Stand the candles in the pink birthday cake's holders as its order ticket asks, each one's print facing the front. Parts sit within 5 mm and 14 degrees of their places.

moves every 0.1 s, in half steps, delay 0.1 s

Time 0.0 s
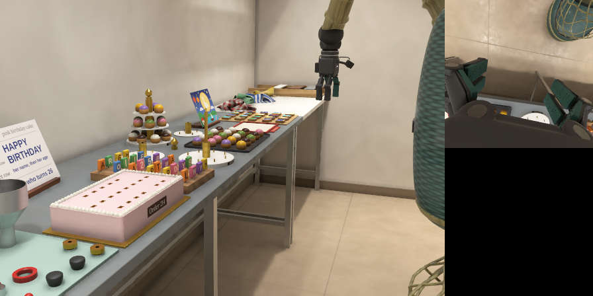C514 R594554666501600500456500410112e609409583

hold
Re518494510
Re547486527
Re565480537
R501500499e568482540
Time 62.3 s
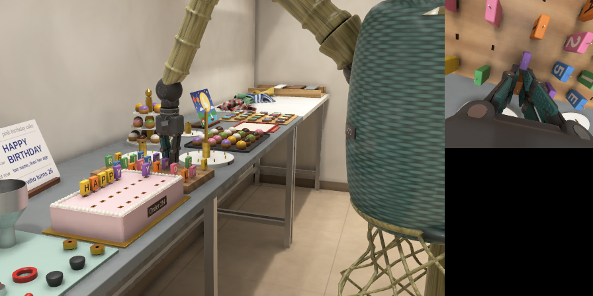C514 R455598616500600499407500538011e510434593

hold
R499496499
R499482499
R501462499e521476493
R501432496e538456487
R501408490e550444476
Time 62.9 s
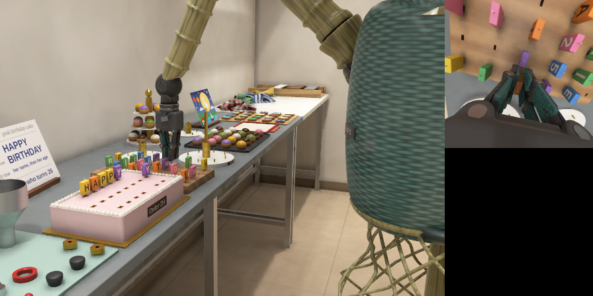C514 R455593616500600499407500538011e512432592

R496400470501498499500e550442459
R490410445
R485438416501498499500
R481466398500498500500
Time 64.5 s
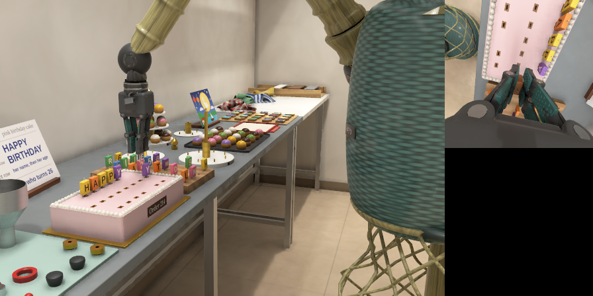C514 R442571546500600500406500534011e519420541

hold
R500498497500498500500
hold
R500500500
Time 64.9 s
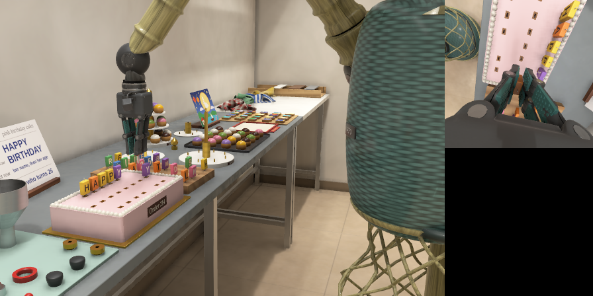C514 R442571544500600500406500534011e519420539

hold
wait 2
R500500503
hold
hold
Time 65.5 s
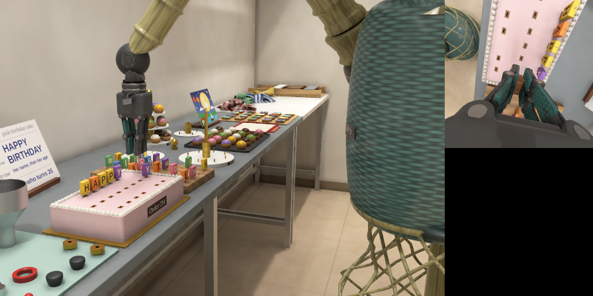C514 R442571544500600500406500534011e519420539

hold
R501518499
R501536499e477518506
R499544499e473522507
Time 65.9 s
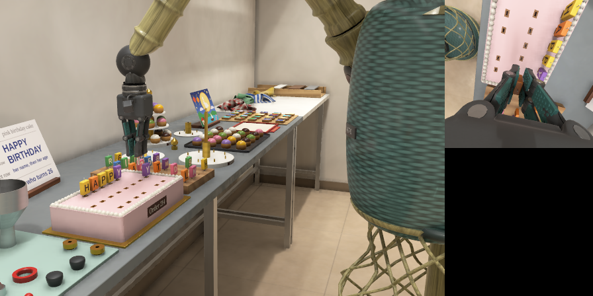C514 R442574544500600500406500534011e518421539

R499540499
R501534501
R503528503
R503524503
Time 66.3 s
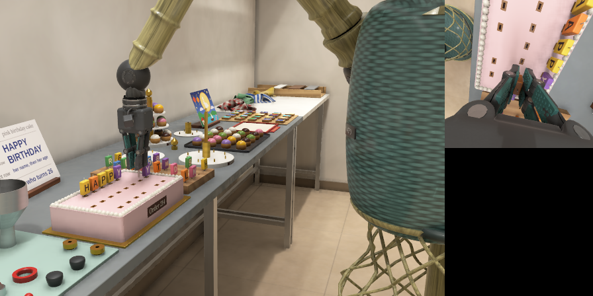C514 R442581544500600500406500534011e513425540

R503526503
R501524501
R500520500
R499512499
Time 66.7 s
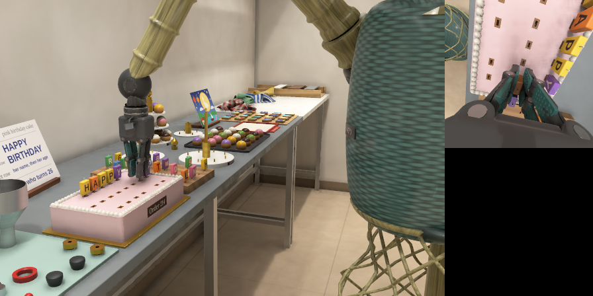C514 R442588545500600500406500534011e510428541

R500504500
hold
hold
R500500500500500500523
hold
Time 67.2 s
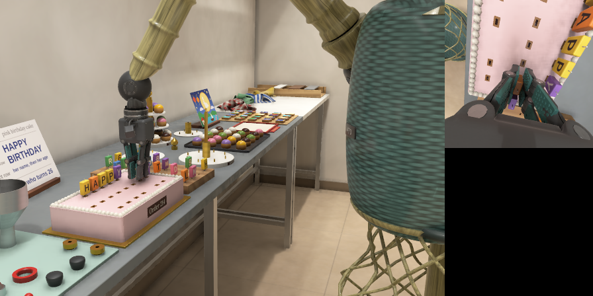C514 R442589545500600500406500534011e509429541

hold
hold
R501492499
R501482499
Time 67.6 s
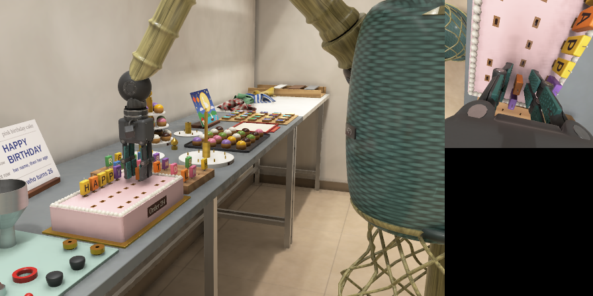C514 R442589545500600500406500534035e509429541

R503464506500502500500
R508448517
R518450538500502500500
R529470567500502500500e525472548
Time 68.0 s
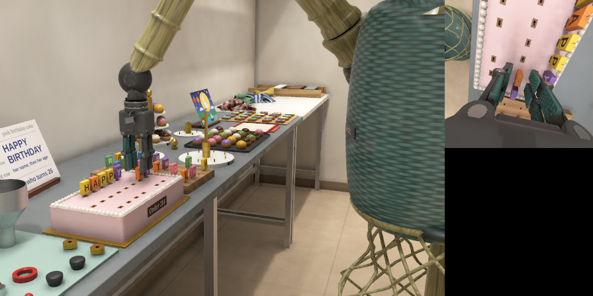C514 R442583546500600500406500534035e513425541

R536490585500502500500e518480564
R539502594500504500500e512486567
R541506592
R539510588501502499500
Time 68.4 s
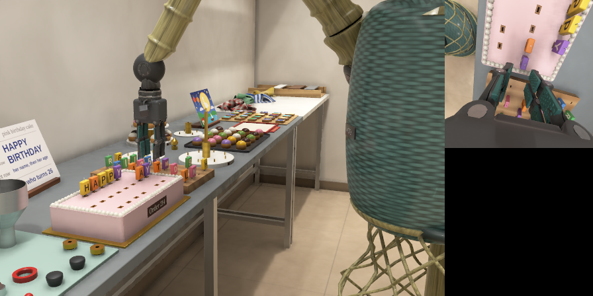C514 R450578563499600500407500536035e518420553

R536516582501502499500
R531524574
R525528560
R518528544
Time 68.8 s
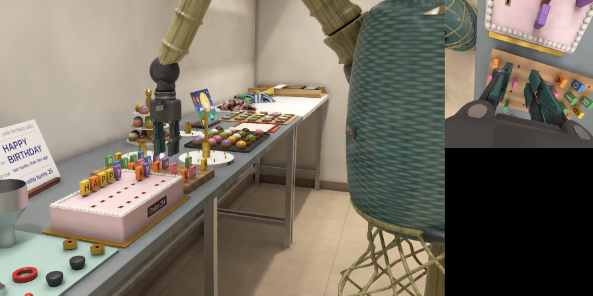C514 R458581581500600500407500538035e519420566

R513526527
R507520516
R504512507
hold
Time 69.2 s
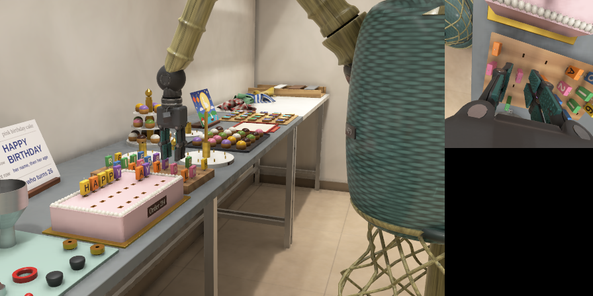C514 R460586588500600500407500538035e516422572

hold
hold
R500500500
R500502500
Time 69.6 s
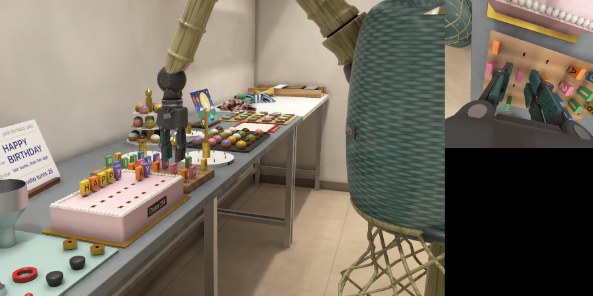C514 R461587589500600500407500538035e516423572

R500514500
R499528499
R499540499
R500540500
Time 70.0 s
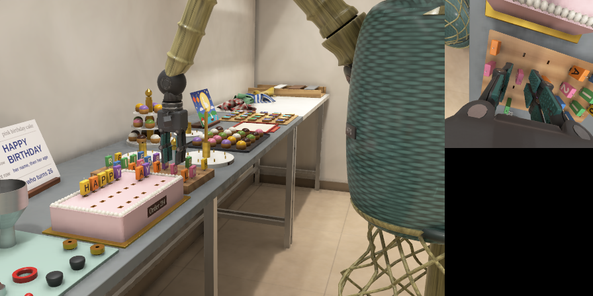C514 R461589589500600500407500538035e514425573

R500530500
R501518499
R501508499
hold
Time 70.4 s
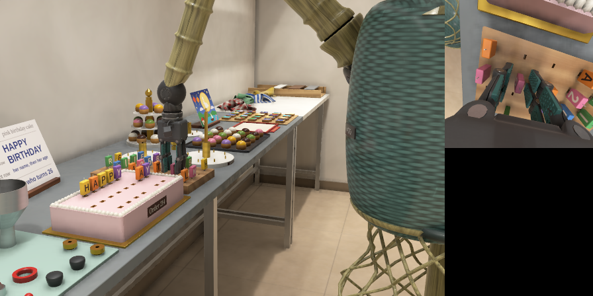C514 R461597589500600500407500538035e509429574

hold
R500500500500500500466
hold
hold
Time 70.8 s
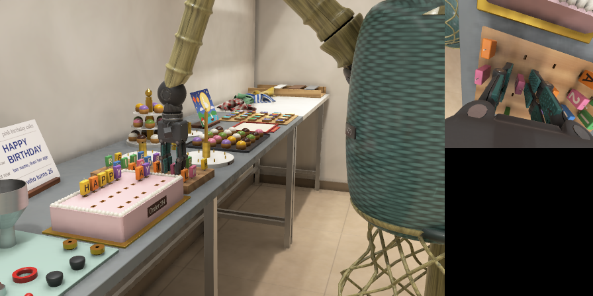C514 R461598589500600500407500538033e509430574

hold
R500496497
R500482497
R501464499e525476503
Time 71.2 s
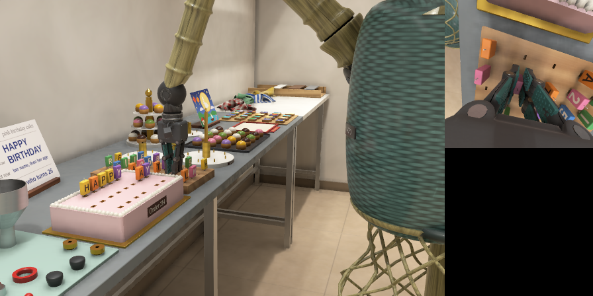C514 R461598589500600500407500538011e509429574

R501436499e542460497
R499414493
R492404475500498500500
R482410453
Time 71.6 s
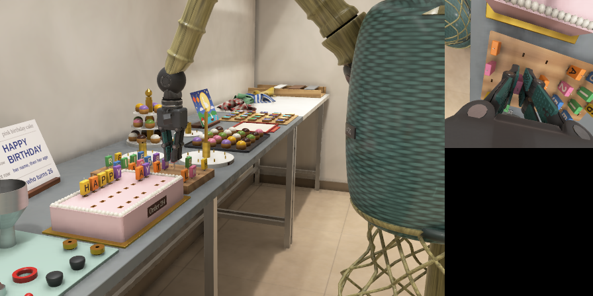C514 R460588589500600500407500538011e518421572

R472436429
R462464411499498499500
R458486401
R458498398500498500500e485512439
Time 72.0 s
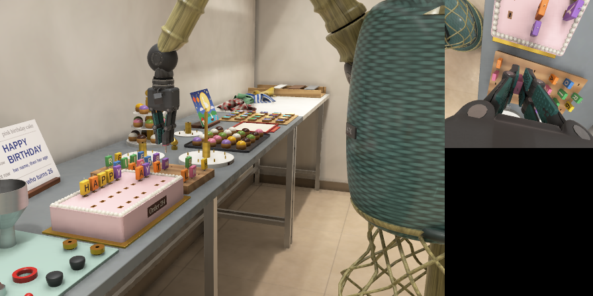C514 R456571577500600500407500537011e524415559

R458502398e483516441
R459502402499498501500e485518442
R464502412e488516448
R468502425
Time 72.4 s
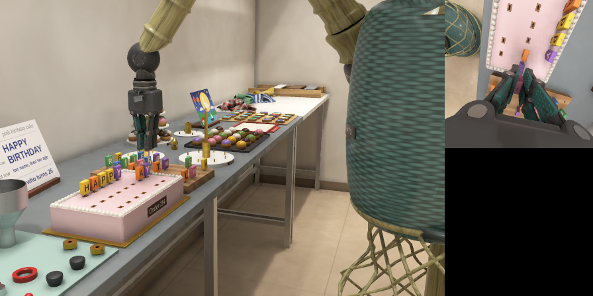C514 R446571553500600501406500535011e521418545

R475500438
R480500452500498500500
R486500466
R492500480
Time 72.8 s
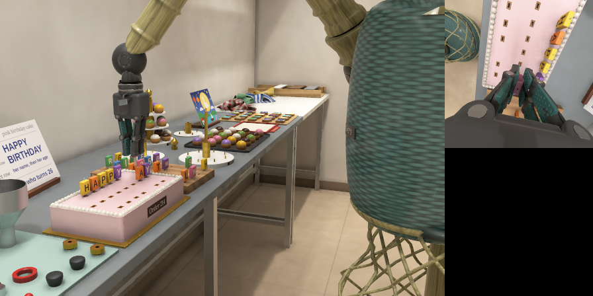C514 R440571540500600500406500535011e519421535

R496500490
hold
hold
hold
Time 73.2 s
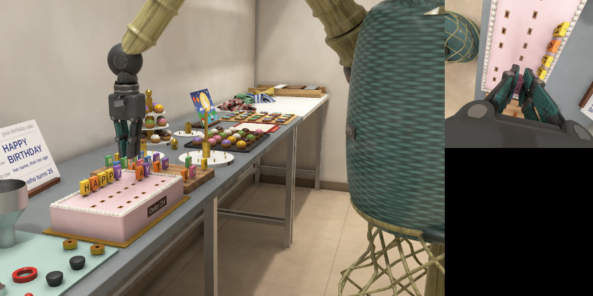C514 R439571536500600500406500534011e518422533

R501516501
R501534501
R500544500
R500540500
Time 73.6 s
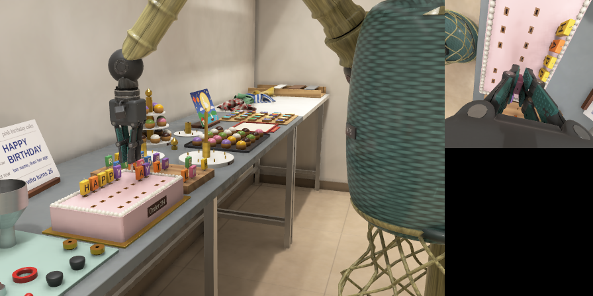C514 R439575536500600500406500534011e516424533

R501534501
R501526504
R501526504
R501526501
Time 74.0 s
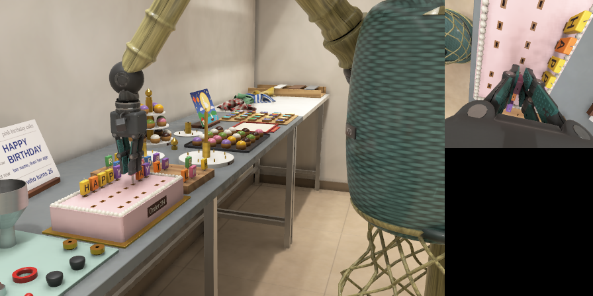C514 R439583536500600500406500534011e512428534

R500524500
R500520500
hold
R500502500
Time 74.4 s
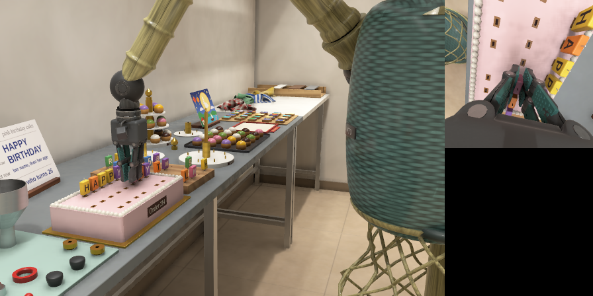C514 R439588537500600500406500534011e509431534

hold
hold
hold
R501500499500500500523
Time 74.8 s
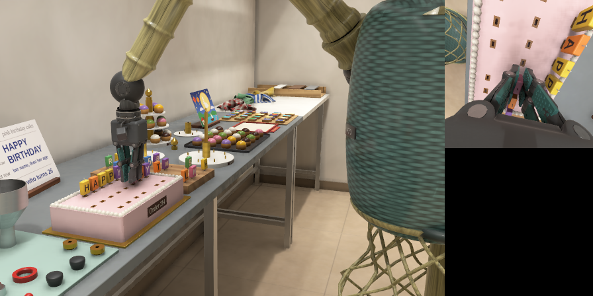C514 R439588537500600500406500534011e509431534

hold
hold
hold
R500496500
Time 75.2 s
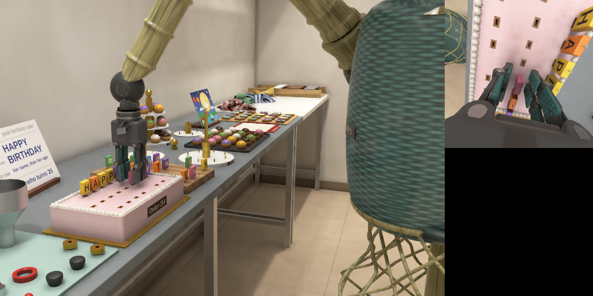C514 R439588537500600500406500534035e509431534

R500484500
R503470503e517480511
R513454516e530466521
R525444537500502500500e539458528
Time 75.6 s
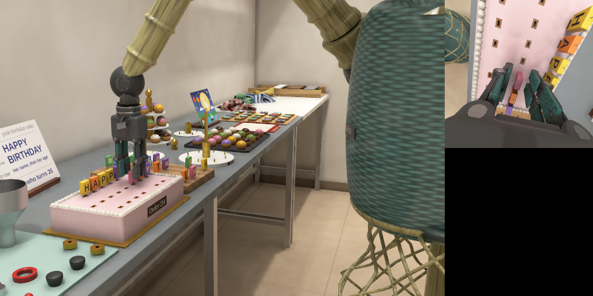C514 R439584537500600500406500534035e511429534

R542460562e537458543
R555484581e528468557
R562502591499502499500e521476564
R562506594
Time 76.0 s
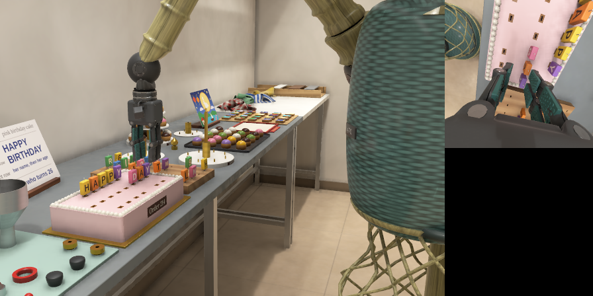C514 R449577552500600500406500535035e518420543

R562504594500502500500
R562504591
R562504591501502499500
R560504592501502499500
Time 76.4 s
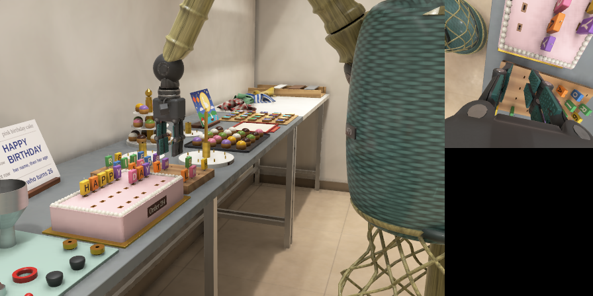C514 R462578572499600499407500536035e523416558

R560506592
R562508591501502499500
R558514584e517500568
R548522574e508506565
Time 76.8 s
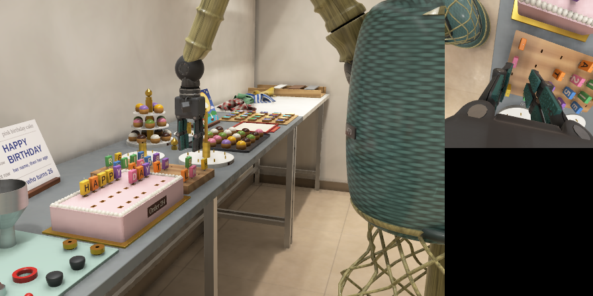C514 R476580592500600499407500538035e528414573

R536530557e498512549
R527532541e490516535
R517526526e487514521
R510518513e489510511
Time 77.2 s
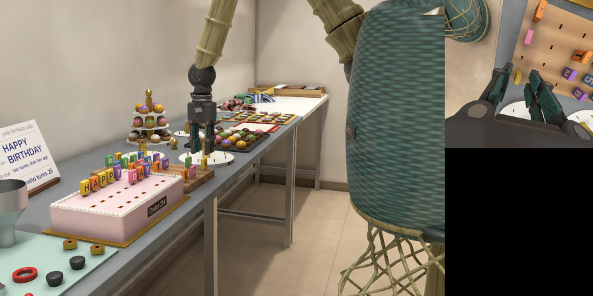C514 R483586603500600500407500538035e529416585

R504510504e492506503
R501502501e496502499
Re500500497
hold
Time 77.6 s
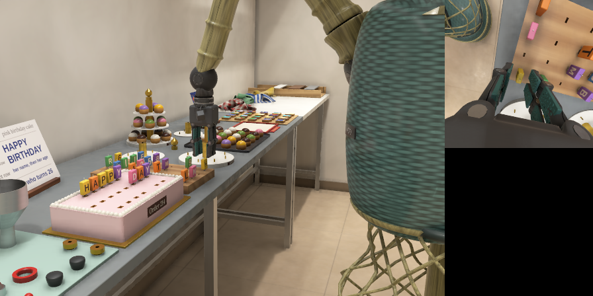C514 R484588604500600500407500538035e527418587

hold
hold
R500500497
hold
hold
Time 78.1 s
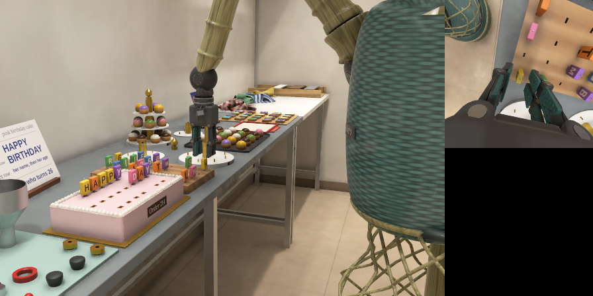C514 R484588604500600500407500538035e527418587

hold
R499514499
R499530499
R500538500
R500538500
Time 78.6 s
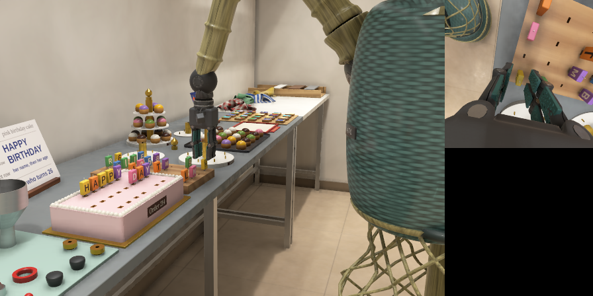C514 R484591604500600500407500538035e524420588

R500530500
R500520500
R499508499
hold
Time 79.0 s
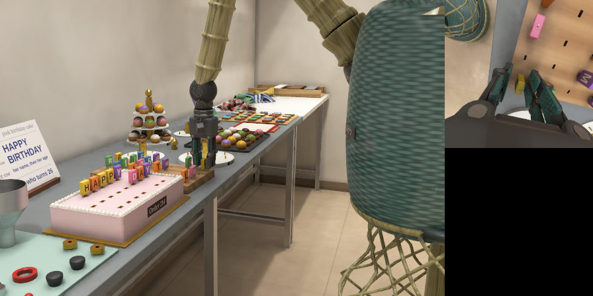C514 R484597604500600500407500538035e519425590

hold
R501498499500500500466
hold
R500500500
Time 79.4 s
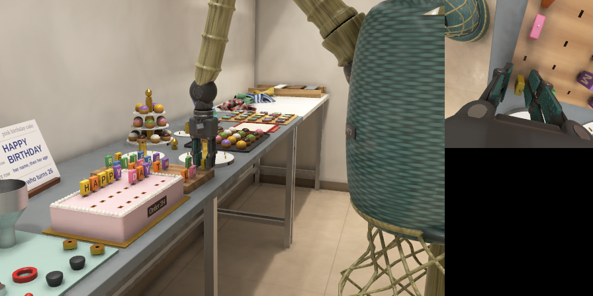C514 R484598604500600500407500538027e519425590

hold
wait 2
R500492500
R501478499
R500452497
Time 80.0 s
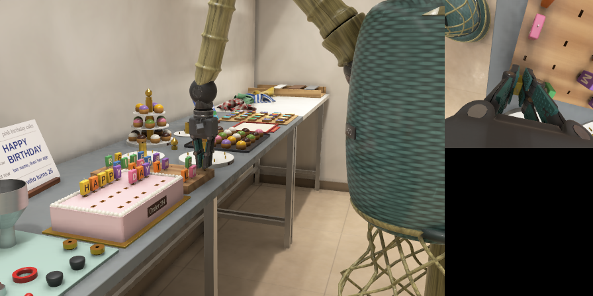C514 R483597604500600500407500538011e520424590

R500424497
R496408487
R485406470500498500500
R469422449
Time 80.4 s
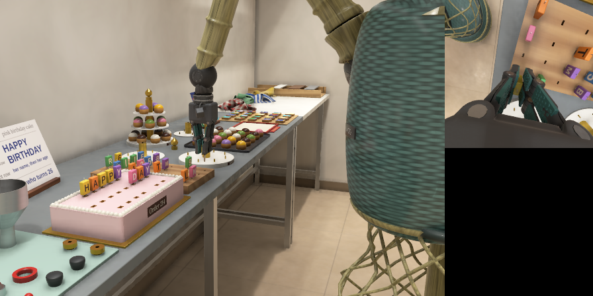C514 R483583603500600500407500538011e530415584

R455448429
R447472415e492494441
R441490409
R442500408499498501500
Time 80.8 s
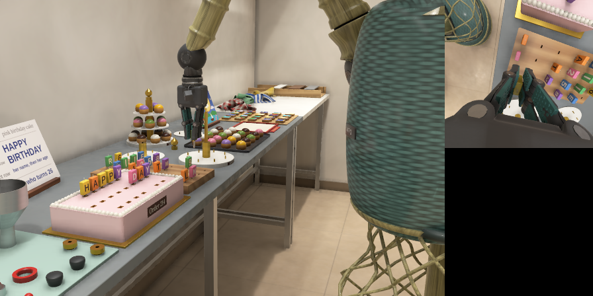C514 R474570589500600501407500537011e534409570

R442502408
R442500408499498501500
R442500408
R441500406
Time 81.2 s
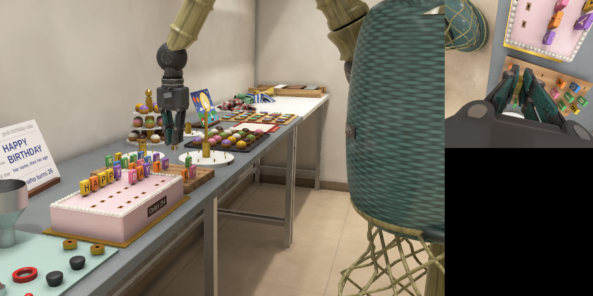C514 R462570569500600500407500536011e528412556

R442502408e476522448
R444502409499498501500
R444500412
R447500418
